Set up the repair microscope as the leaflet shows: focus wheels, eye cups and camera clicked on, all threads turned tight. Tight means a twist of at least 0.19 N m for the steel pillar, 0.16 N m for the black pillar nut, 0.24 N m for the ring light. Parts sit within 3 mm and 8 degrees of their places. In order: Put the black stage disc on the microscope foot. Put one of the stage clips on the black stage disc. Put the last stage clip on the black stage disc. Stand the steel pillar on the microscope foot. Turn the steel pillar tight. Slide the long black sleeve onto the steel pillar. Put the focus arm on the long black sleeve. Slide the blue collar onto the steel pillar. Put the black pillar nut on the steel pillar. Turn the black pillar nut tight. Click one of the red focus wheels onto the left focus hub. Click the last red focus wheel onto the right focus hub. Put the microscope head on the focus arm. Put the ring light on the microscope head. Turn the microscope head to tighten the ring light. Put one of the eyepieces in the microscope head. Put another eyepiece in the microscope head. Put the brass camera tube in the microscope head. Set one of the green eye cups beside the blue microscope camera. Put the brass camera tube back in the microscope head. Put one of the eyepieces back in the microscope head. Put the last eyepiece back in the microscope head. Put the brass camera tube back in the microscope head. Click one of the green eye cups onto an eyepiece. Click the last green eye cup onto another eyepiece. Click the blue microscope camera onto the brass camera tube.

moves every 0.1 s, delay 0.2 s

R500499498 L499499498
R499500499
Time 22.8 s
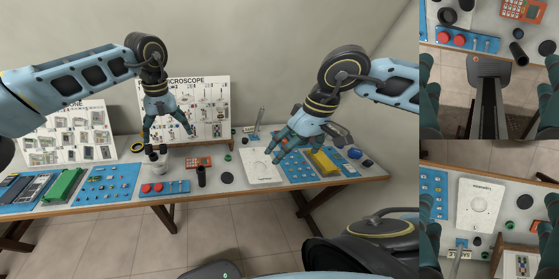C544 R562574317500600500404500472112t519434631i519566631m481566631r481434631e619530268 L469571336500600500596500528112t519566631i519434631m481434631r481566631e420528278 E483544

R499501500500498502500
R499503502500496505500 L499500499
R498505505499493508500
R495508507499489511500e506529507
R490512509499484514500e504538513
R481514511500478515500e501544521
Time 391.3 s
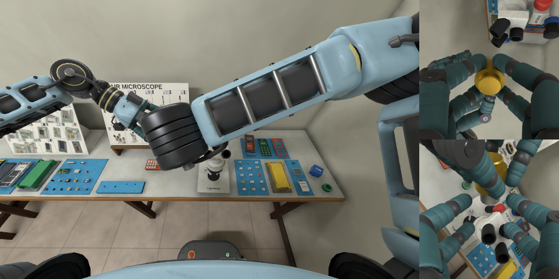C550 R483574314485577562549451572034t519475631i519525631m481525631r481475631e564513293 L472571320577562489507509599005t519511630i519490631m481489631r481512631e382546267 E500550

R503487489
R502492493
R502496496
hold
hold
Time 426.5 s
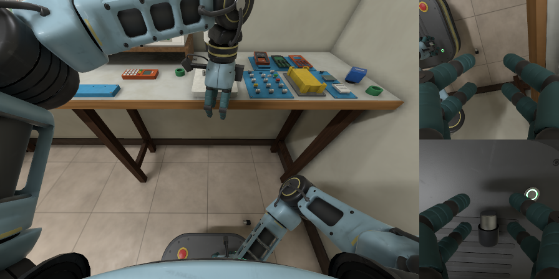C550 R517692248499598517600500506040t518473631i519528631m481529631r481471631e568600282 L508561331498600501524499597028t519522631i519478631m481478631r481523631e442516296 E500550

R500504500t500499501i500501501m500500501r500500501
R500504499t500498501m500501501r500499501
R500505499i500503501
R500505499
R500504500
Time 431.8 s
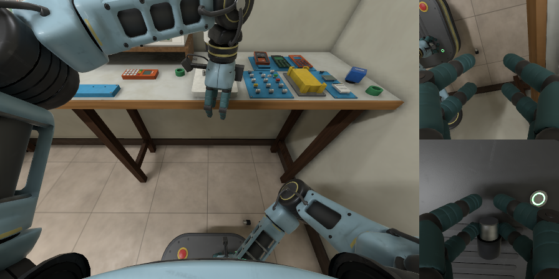C550 R517697248499598517600500506008t518487629i519511628m481517630r481483631e567602280 L508561331498600501524499597028t519522631i519478631m481478631r481523631e442516296 E500550

Rt500498501i500503501m500488495r500512495
Rt500492503i500511504m500497499r500503499
hold
Rt500497501i500505502m500493498r500507498
Rt500506498i500492497m500485494r500516494
Rt500511496i500484493m500478491r500522491
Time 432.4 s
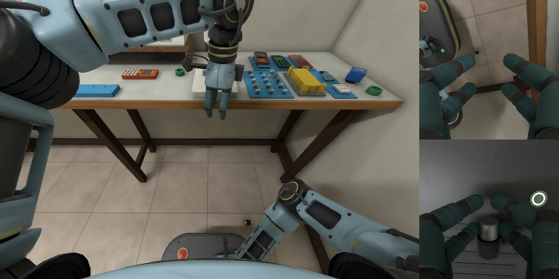C550 R517697248499598517600500506010t518486629i519511628m481517631r481482631e567602280 L508561331498600501524499597028t519522631i519478631m481478631r481523631e442516296 E500550

hold
Rt500504498i500493496m500479491
Rt500498501i500502501m500488495r500512495
Rt500492503i500511504m500498499r500503499
hold
Rt500497501i500505502m500493498r500507498
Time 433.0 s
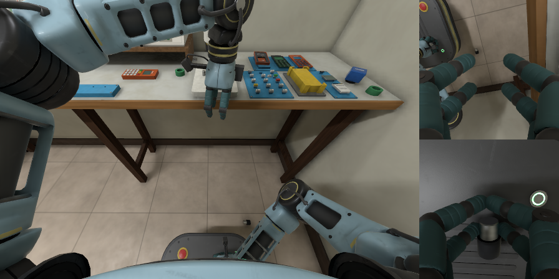C550 R517697248499598517600500506000t518491627i519504626m481516630r481483631e567602280 L508561331498600501524499597028t519522631i519478631m481478631r481523631e442516296 E500550

Rt500506497i500492497m500484494r500515494
Rt500511496i500485493m500478491r500522491
hold
Rt500504498i500493496r500521491
Rt500498501i500502501m500488496r500512496
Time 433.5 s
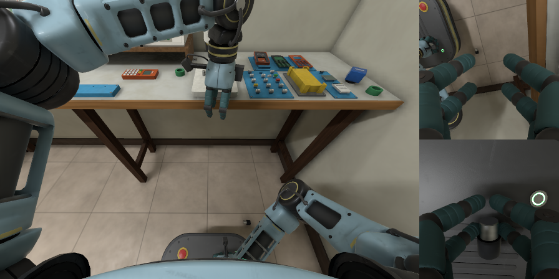C550 R517697248499598517600500506000t518491627i519505626m481517630r481483630e567602280 L508561331498600501524499597028t519522631i519478631m481478631r481523631e442516296 E500550

Rt500492503i500511504m500497499r500503499
Rm500497499r500503499
Rt500497501i500505502m500493498r500507498
Rt500506498i500492497m500484494r500516494
Rt500511495i500484493m500478490r500522490
hold
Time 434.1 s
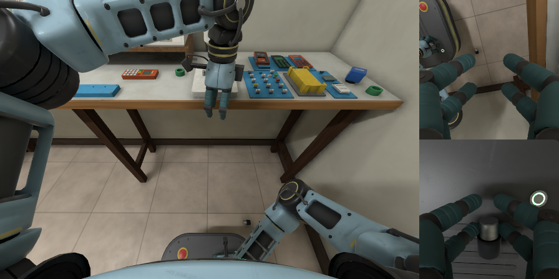C550 R517697248499598517600500506012t518485630i519513629m481518631r481482631e567602280 L508561331498600501524499597028t519522631i519478631m481478631r481523631e442516296 E500550

Rt500504498i500492496m500479491
Rt500498501i500502501m500488495r500512495
Rt500492503i500511504m500497499r500503499
R500498500r500503499
R500496500t500499501i500502501m500491497r500509497
R500492500t500507497i500490495m500482493r500518493
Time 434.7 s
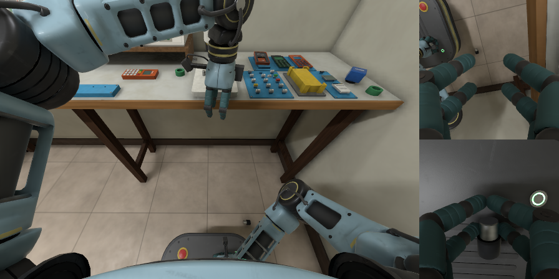C550 R517697248499598517600500506002t518489628i519507627m481517630r481482631e567602280 L508561331498600501524499597028t519522631i519478631m481478631r481523631e442516296 E500550

R501488501t500510496i500485493m500478491r500522491
R503483504m500479491
R507479509t500503499i500496498m500481492r500519492
R511475515t500496502i500505503m500491497r500509497e513480517
R515472520t500492503i500511505m500498499r500503499
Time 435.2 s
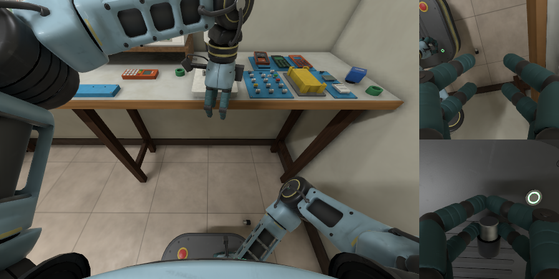C550 R518693248498598517600501506000t518492627i519504625m481516630r481483630e568601282 L508561331498600501524499597028t519522631i519478631m481478631r481523631e442516296 E500550

R520469526i500510504
R524468531500499499500t500499500i500501500m500491497r500510497
R526467535t500508497i500489495m500482493r500518493
R526466537t500511495i500485492m500478490r500521490e547463504
R525464537i500489494e558468490
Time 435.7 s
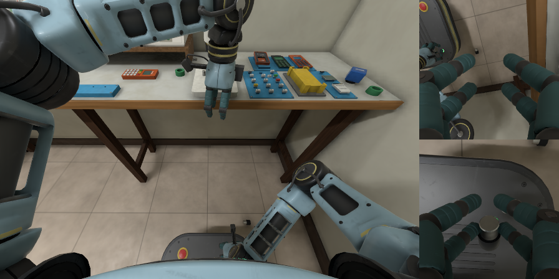C550 R525681258498599517600501506011t518485630i519512629m481518631r481482631e577589290 L508561331498600501524499597028t519522631i519478631m481478631r481523631e442516296 E500550

R524462537t500503499i500496498m500481492r500519492e562473478
R523459537t500496502i500505503m500491497r500509497e557472474
R522457538t500491503i500512504m500497499r500502499e550472472
R521456538t500493502i500510504e543469474
R521455537t500499500i500501500m500490497r500509497e534465478
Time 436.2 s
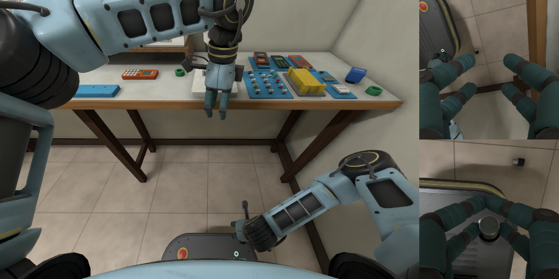C550 R536665274499599517600500507000t518491628i519505626m481517631r481483630e600574286 L508561331498600501524499597028t519522631i519478631m481478631r481523631e442516296 E500550

R519455535t500508497i500489495m500482493r500518493
R518457534t500511496i500484493m500478491r500522491
R515462529i500488495
R513468524t500503499i500496498m500481492r500519492
R509476518t500496502i500505503m500491497r500509497
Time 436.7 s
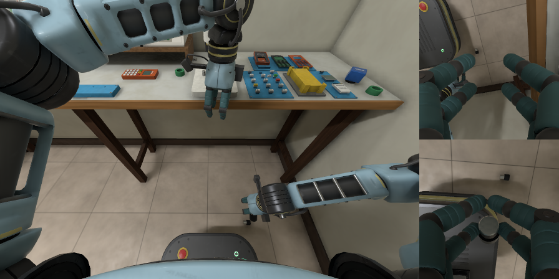C550 R545645290498599517600500507000t518491627i519504625m481516631r481483630e615560275 L508561331498600501524499597028t519522631i519478631m481478631r481523631e442516296 E500550

R507484513t500492503i500512504m500498499r500503499
R504491507500499500500i500510504
Rt500499500i500501500m500491497r500510497
R500498500t500508497i500489495m500482493r500518493
Rt500511496i500484493m500478491r500521491
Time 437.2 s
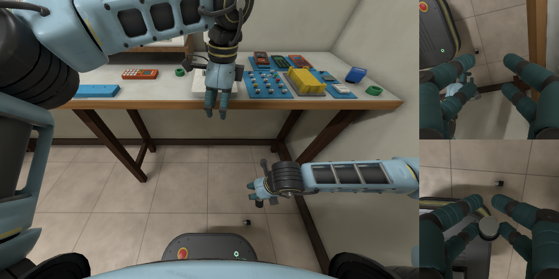C550 R550635298498599517600500507011t518485630i519512629m481518631r481482631e619554270 L508561331498600501524499597028t519522631i519478631m481478631r481523631e442516296 E500550

Ri500488495
Rt500503499i500496498m500481492r500519492
Rt500496501i500506502m500491496r500509496
Rt500492503i500512504m500497499r500503499
Ri500510504r500503499
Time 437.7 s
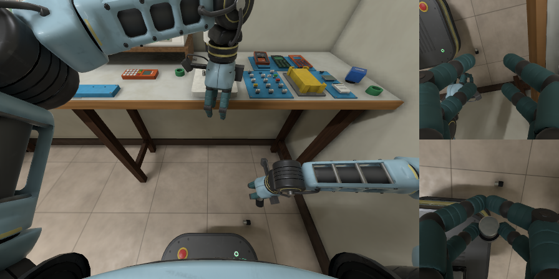C550 R550635298498599517600500507000t518491628i519504626m481517631r481483630e620554270 L508561331498600501524499597028t519522631i519478631m481478631r481523631e442516296 E500550

Rt500501500i500499500m500489496r500511496
Rt500509496i500487495m500480492r500519492
Rt500511495i500485493m500478490r500521491
Rt500507497r500521491
Rt500502499i500497498m500482492r500518492
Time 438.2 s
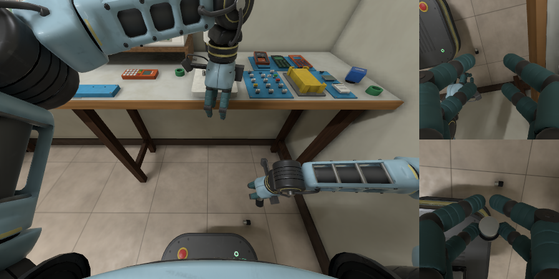C550 R550635298498599517600500507000t518491628i519505626m481517630r481483630e620554270 L508561331498600501524499597028t519522631i519478631m481478631r481523631e442516296 E500550

Rt500495502i500506502m500492497r500508497
Rt500491503i500512504m500498499r500503499
Rt500493503i500510504
Rt500501500i500499500m500490497r500510497
Rt500509497i500488495m500481493r500519493
Rt500511495i500484493m500478491r500521491
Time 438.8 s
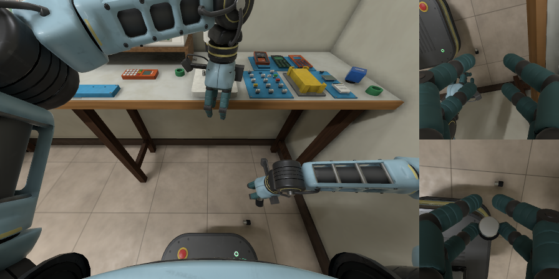C550 R550635298498599517600500507012t518485630i519512629m481518631r481482630e620554270 L508561331498600501524499597028t519522631i519478631m481478631r481523631e442516296 E500550

Ri500489495r500521491
Rt500502499i500497498m500482492r500518492
Rt500495502i500506502m500492497r500508497
Rt500491503i500512504m500497499r500503499
Rt500495502i500507503m500494498r500506498
Rt500504499i500496499m500486495r500514495
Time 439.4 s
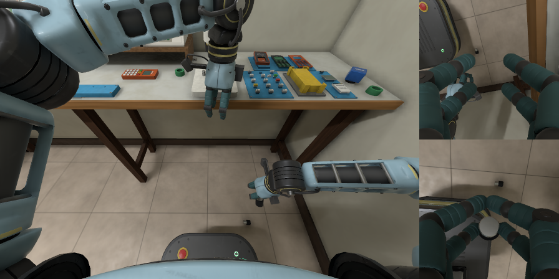C550 R550635298498599517600500507000t518491628i519505626m481517630r481483630e620554270 L508561331498600501524499597028t519522631i519478631m481478631r481523631e442516296 E500550

Rt500511496i500485494m500478491r500522491
Ri500486494r500521491
Rt500505498i500492496
Rt500498500i500501500m500487495r500513495
Rt500491503i500511504m500497499r500503499
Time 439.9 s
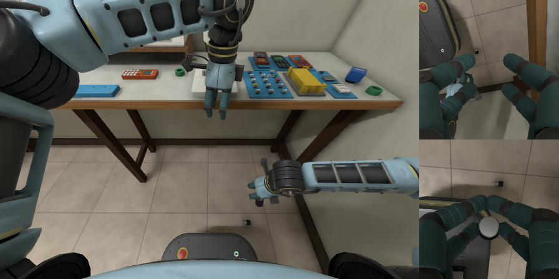C550 R550635298498599517600500507000t518492627i519504626m481516630r481483630e620554270 L508561331498600501524499597028t519522631i519478631m481478631r481523631e442516296 E500550

Ri500511504m500497499
Rt500501500i500501500m500488496r500512496
Rt500515494i500481490m500473487r500527487
Rt500524487i500467478m500461475r500539475
Rt500518489i500474481m500461474
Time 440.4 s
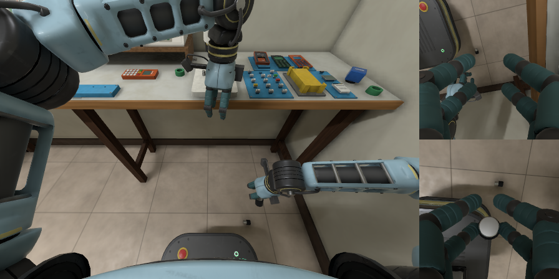C550 R550635298498599517600500507007t518487629i519510628m481517631r481483630e620554270 L508561331498600501524499597028t519522631i519478631m481478631r481523631e442516296 E500550

Rt500509494i500485490m500469482r500531482
Rt500502498i500494496m500477489r500523489
Rt500496501i500504501m500486494r500514495
Rt500490504i500513505m500496499r500504499
Ri500514505m500497499r500502499
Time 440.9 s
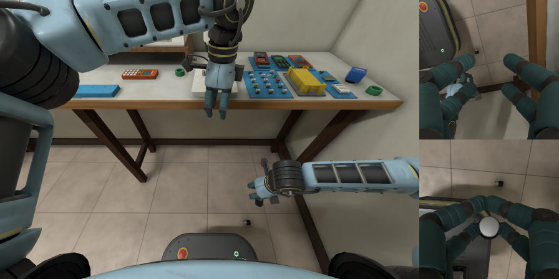C550 R550635298498599517600500507000t518491627i519503625m481516631r481483630e620554270 L508561331498600501524499597028t519522631i519478631m481478631r481523631e442516296 E500550

Rt500499501i500502501m500488496r500511496
Rt500514493i500481489m500472486r500527486
Rt500524486i500467477m500461474r500540474
Rt500519489i500473481r500539475
Rt500511494i500484489m500465478r500535479
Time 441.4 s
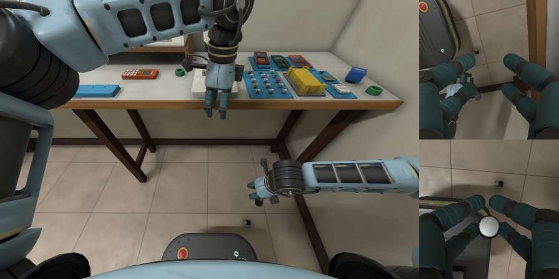C550 R550635298498599517600500507000t518492626i519504624m481516631r481483630e620554270 L508561331498600501524499597028t519522631i519478631m481478631r481523631e442516296 E500550

Rt500505498i500492496m500473486r500527486
Rt500498501i500501501m500481492r500518492
Rt500492503i500510504m500491496r500509497
Rt500489504i500515506m500498499r500502500
Rt500497501i500505502m500489495r500511496
Rt500512494i500484491m500472486r500527486
Rt500524487i500468478m500461474r500539474
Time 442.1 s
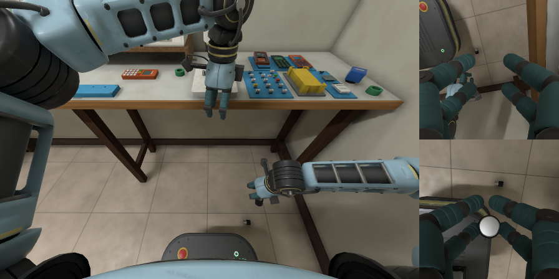C550 R550635298498599517600500507009t518485629i519510627m481517631r481483631e620554270 L508561331498600501524499597028t519522631i519478631m481478631r481523631e442516296 E500550

Rt500519490i500473482r500538475
Rt500511495i500485490m500465479r500534479
Rt500505498i500493496m500473486r500527486
Rt500498501i500501501m500482492r500518492
Rt500492503i500510504m500491497r500509497
Rt500489505i500516506m500498500r500502500
Rt500497501i500505502m500489496r500511496
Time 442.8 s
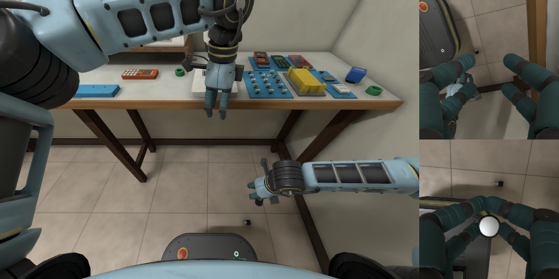C550 R550635298498599517600500507000t518491626i519503624m481516630r481484630e620554270 L508561331498600501524499597028t519522631i519478631m481478631r481523631e442516296 E500550

Rt500512495i500484492m500473487r500527487
Rt500524487i500468479m500461474r500539474
Ri500473482r500538475
Rt500511494i500485490m500465478r500534479
Rt501504498i500493496m500473486r500526486
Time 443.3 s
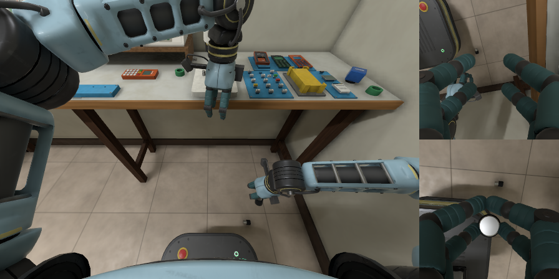C550 R550635298498599517600500507000t518492626i519502623m481516630r481484630e620554270 L508561331498600501524499597028t519522631i519478631m481478631r481523631e442516296 E500550

Rt501498501i500502501m500482492r500518492
Rt500492503i500511504m500491497r500508497
Rt500489504i500516506m500498499r500502499
Rt500497501i500505502m500489496r500511496
Rt500512495i500484492m500473487r500527487
Rt500524487i500468479m500461474r500539475
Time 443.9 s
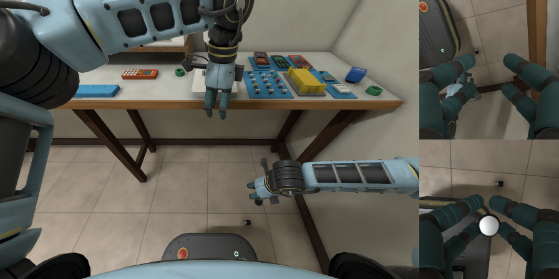C550 R550635298498599517600500507010t519485629i519511627m481517631r481483630e620554270 L508561331498600501524499597028t519522631i519478631m481478631r481523631e442516296 E500550

Rt500519490i500473482
Rt500510494i500485490m500466478r500534479
Rt500504498i500493496m500474486r500526486
Rt500498501i500502501m500482492r500518492
Rt500492504i500511505m500492497r500508497
Rt500489504i500516506m500498499r500502499
Rt500497501i500505502m500489496r500511496
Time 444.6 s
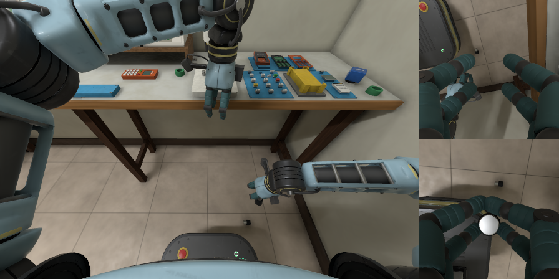C550 R550635298498599517600500507000t519491626i519503623m481515630r481484630e620554270 L508561331498600501524499597028t519522631i519478631m481478631r481523631e442516296 E500550

Rt500512495i500484492m500474487r500526487
Rt500524487i500468479m500461474r500539475
Rt500519490i500473482m500462475
Rt500511494i500485490m500466479r500534479
Rt500504498i500493496m500474486r500526486
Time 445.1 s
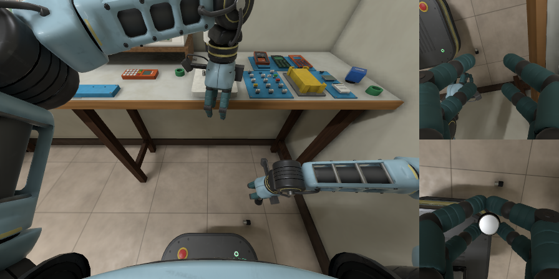C550 R550635298498599517600500507000t519492626i519502623m481515630r481485630e620554270 L508561331498600501524499597028t519522631i519478631m481478631r481523631e442516296 E500550

Rt500498501i500502501m500483492r500517492
Rt500492503i500511505m500492497r500508497
Rt500489505i500516507m500499500r500501500
Rt500498501i500504502m500488495r500512495
Rt500513494i500483491m500472486r500527486
Rt500524487i500468479m500462475r500538475
Rt500518490i500474482
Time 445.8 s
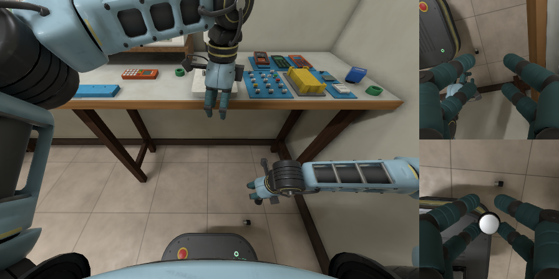C550 R550635298498599517600500507014t519483630i519513628m481516630r481483630e620554270 L508561331498600501524499597028t519522631i519478631m481478631r481523631e442516296 E500550

Rt500514493i500481487m500474482r500526482
Rt500508497i500489494m500483490r500517490
Rt500491506i500513508m500507505r500493505
Rr500492505
Rt500493504i500511506r500494504
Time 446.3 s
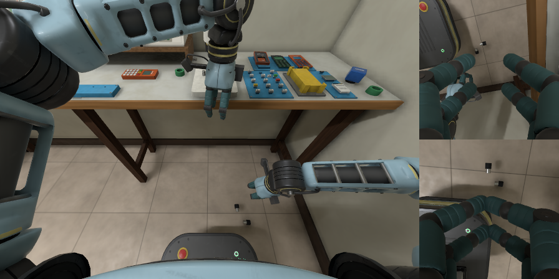C550 R550635298498599517600500507000t519492626i519502623m481505626r481495626e620554270 L508561331498600501524499597028t519522631i519478631m481478631r481523631e442516296 E500550

Rt500500501i500504502m500501502r500499502
Ri500500501m500498501
Rt500503500i500498500r500503500
Rt500503500m500496500r500504500
Rt500504500i500497500m500496500r500504500
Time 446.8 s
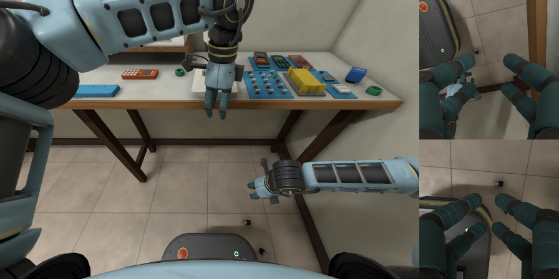C550 R550635298498599517600500507012t519486631i519514631m481510631r481489631e620554270 L508561331498600501524499597028t519522631i519478631m481478631r481523631e442516296 E500550

Rt500504500i500502500r500504500
Rt500504498i500495498m500493497r500506497
Rt500514493i500478489m500477487r500522488
Rt500522486i500465477m500465474r500534475
Rt500497502i500504502m500499500r500500501 Lt500504500i500496500m500496500r500503500
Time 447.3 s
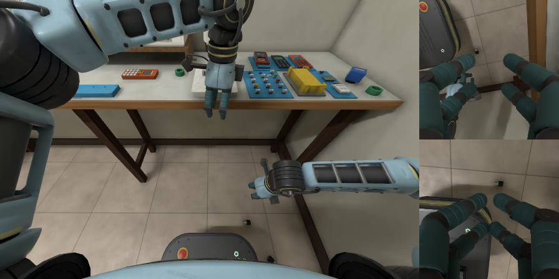C550 R550635298498599517600500507004t519491631i519512630m481506631r481493631e620554270 L508561331498600501524499597028t519522631i519478631m481478631r481523631e442516296 E500550

Rt500498503i500502503m500501501r500500501 L499506494500499500500t500507500i500493500m500493500r500506500
Ri500502502m500501500 L498514487500497500500
Rt500502501 L497529477500492500500r500504500
Rt500501499i500499499m500496498r500504498 L496542468500488499500
Rt500512493i500482490m500479488r500520488 L495553464500483499500
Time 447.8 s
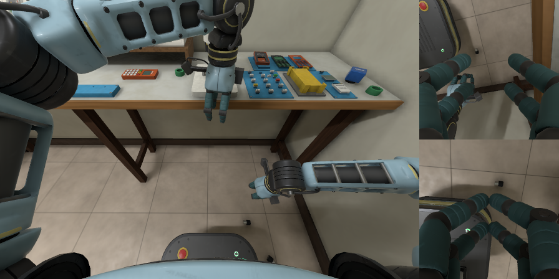C550 R550635298498599517600500507000t519492631i519508631m481507632r481492632e619554270 L508563330498600501522499597039t519528631i519473631m481472631r481527631e440517296 E500550

Rt500521486i500469478m500466476r500533476 L494559463500479499500
Rt500524484i500466473m500463470r500536470 L494564467500476499500
Rt500517489i500474482m500471479r500529479 L495567473499475499500
Rt500510494i500482489m500479486r500520487 L495569483499474499500
Rt500504497i500492495m500489493r500511493 L495570494499473499500
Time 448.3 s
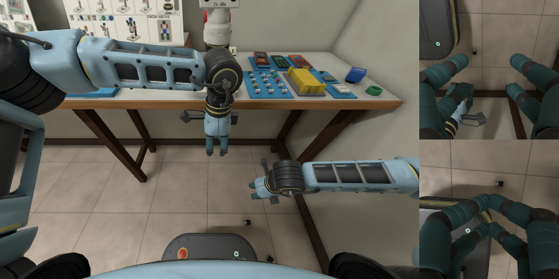C550 R550635298498599517600501507000t519496629i519505629m481504630r481495630e620554270 L506586315498600502496498600042t519529631i519471631m481471631r481529631e433521298 E500550

Rt500497501i500501500m500499499r500501499 L496570507500472499500
Ri500502500m500499499r500501499 L496569517500473499500
L497566527500474499500
Rt500502499i500497498m500494497r500505497 L497563534501475499500e518536509
Rt500513493i500481489m500479487r500521487 L497559540501478499500
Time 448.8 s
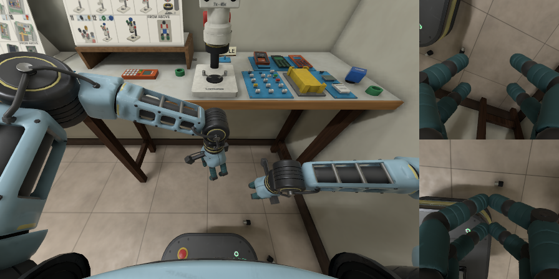C550 R550635298498599517600500507000t519493630i519507629m481506630r481493630e620554270 L505617314499600500456500590042t519529631i519471631m481471631r481529631e436532303 E500550

Rt500522485i500469477m500468473r500532474 L497554542501481499500
Rt500519488i500472480m500471476r500529477 L498544537501486499500
Rt500512493i500481488m500479485r500521485 L498533528501490500500
Rt500505497i500490494m500488492r500512492 L499518518
Rt500499500i500499499m500497498r500502498 L499508509
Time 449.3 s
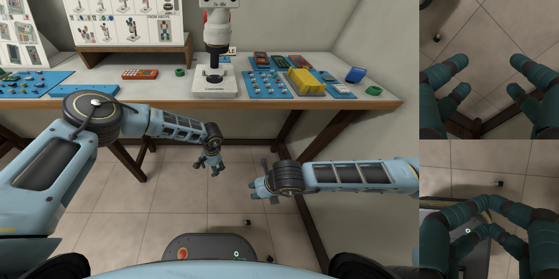C551 R550635298498599517600500507000t519495628i519505628m481504629r481495628e620554270 L504643330500600499430501571042t519529631i519471631m481471631r481529631e444549305 E500550

Rt500496502i500504502m500502501r500498501
Rr500498501
Rt500501500i500499500m500498499r500502499
Rt500513493i500482489m500482488r500518488
Rt500523486i500469477m500470475r500530476
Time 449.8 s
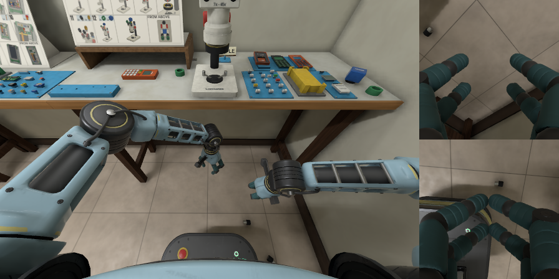C550 R550635298498599517600500507000t519491630i519508629m481507629r481492629e620554270 L504649335500600499427500568042t519529631i519471631m481471631r481529631e446554305 E500550

Rt500521485i500470476m500471474r500529475 L500499500
Rt500515491i500478485m500478483r500522484
Rt500508496i500487492m500486491r500514492 L501499500
Rt500502499i500496498m500494498r500506498
Rt500495502i500505502m500502502r500497502 L500499500
Ri500505502m500502502r500497502
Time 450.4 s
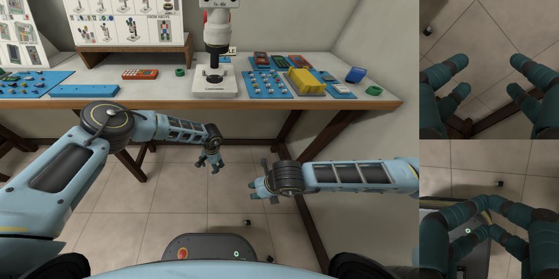C550 R550635298498599517600500507000t519494628i519505627m481505627r481495626e620554270 L504648335500600500427500568042t519529631i519471631m481471631r481529631e446553305 E500550

hold
Rt500509496i500489494m500487493r500512494
Rt500520489i500473483m500472481r500527482 B500501496
Rt500524484i500467474m500467472r500533473 B499502488
Rt500518489i500474481m500473478r500527479 B498504478
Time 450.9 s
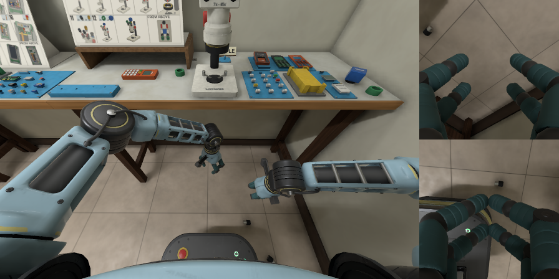C550 R550635298498599517600500507000t519494628i519505627m481505628r481494628e620554270 L504648335500600500427500568042t519529631i519471631m481471631r481529631e446554305 E500550

Rt500512494i500482489m500481487r500520487 B498505467
Rt500506498i500490495m500489494r500511494 B497507457
Rt500499501i500499500m500497499r500502499 B497509448
Rt500496502i500505502m500502502r500497502 B496510441
Ri500505502 B496511434
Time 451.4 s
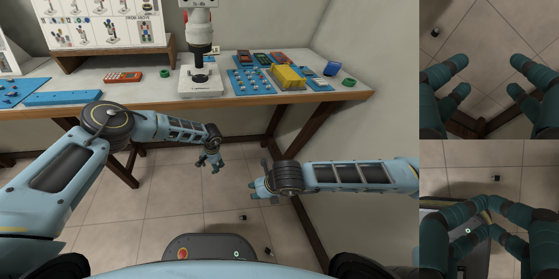C551 R550635298498599517600501507000t519494628i519505627m481505627r481494627e619554272 L504648335500600500427500568042t519529631i519471631m481471631r481529631e445553304 E500550

Rt500499500i500502501m500499500r500501500 B496512429
Rt500512494i500484491m500482489r500518490 B496513424
Rt500522486i500470478m500469476r500532477 B495513422
Rt500522486i500469476m500468473r500533474 B495513421
Rt500515491i500478485m500475482r500525482 B495513421
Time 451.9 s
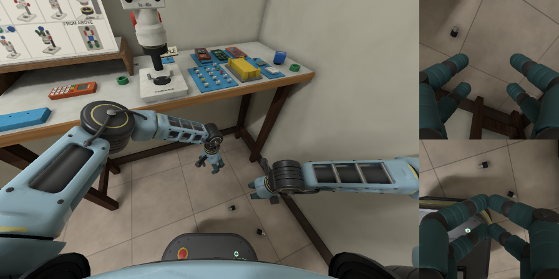C551 R550635298498599517600500507000t519494628i519505627m481505628r481494628e619554274 L504648335500600500427500568042t519529631i519471631m481471631r481529631e444554304 E500550

Rt500508496i500487492m500484490r500517490 B495513423
Rt500502499i500495498m500492496r500508496 B496513427
Rt500496502i500505502m500502501r500498501 B496512432
Rt500495502i500506502m500502501r500497501 B496511438
B496509445
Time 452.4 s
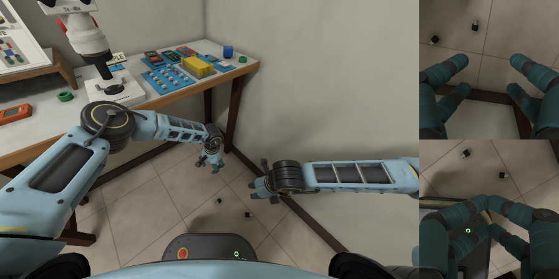C550 R550635298498598517600501507000t519493628i519505627m481505628r481494628e619554273 L504648335500600500427500568042t519529631i519471631m481471631r481529631e445554304 E500550

Rt500506497i500492496m500491495r500509495 B497508454
Rt500518490i500475485m500475483r500525483 B498506463
Rt500525484i500466474m500467472r500533472 B499504473
Rt500518489i500474482m500473479r500528479 B499503484
Rt500512494i500482489m500481487r500520487 B499501494
